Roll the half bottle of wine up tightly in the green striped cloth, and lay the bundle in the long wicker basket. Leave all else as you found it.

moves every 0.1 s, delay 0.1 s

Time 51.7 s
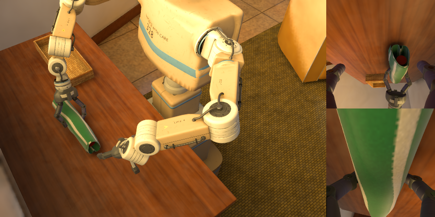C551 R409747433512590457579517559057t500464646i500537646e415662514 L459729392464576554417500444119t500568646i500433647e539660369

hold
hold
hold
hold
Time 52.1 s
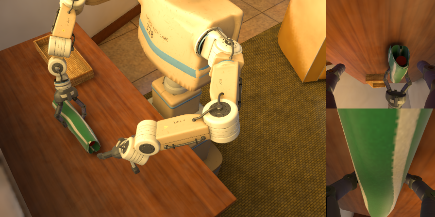C551 R409747433512590457579517559056t500464646i500537646e415662514 L459729392464576554417500444119t500568646i500433647e539660369

hold
hold
hold
hold
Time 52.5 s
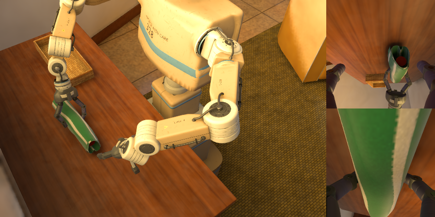C551 R409747433512590457579517559056t500464646i500537646e415662514 L459729392464576554417500444119t500568646i500433647e539660369

hold
hold
hold
hold
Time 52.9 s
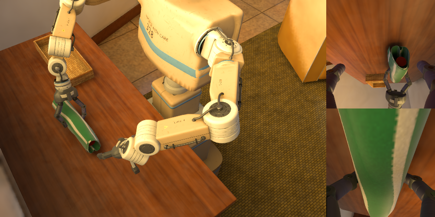C551 R409747433512590457579517559056t500464646i500537646e415662514 L459729392464576554417500444119t500568646i500433647e539660369

hold
hold
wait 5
R498486509501500500500e499484504
R495472516502501499500
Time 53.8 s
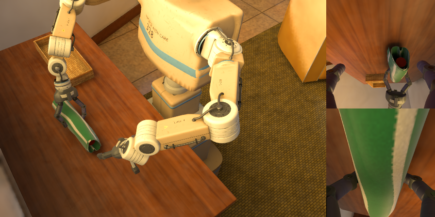C551 R409747433512590458579517559056t500464646i500537646e415662514 L459730392464576554417500444119t500568646i500433647e539660369

R492463521503501499500i500461487
R491462525503500499500
R489468532504500499500
R486474539504501498500
